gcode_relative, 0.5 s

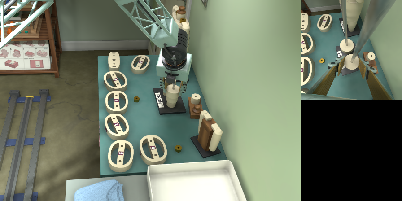R 990 -169 110, 37 21 -90, 49 -87 0, 54. Base. Camera 86 -809 1010, 57 48 -66, 68 -73 7

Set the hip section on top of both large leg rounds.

G91 G1 X0.4 Y-0.2 Z-1.8 A0.1 B0.0 C0.0 S72.7
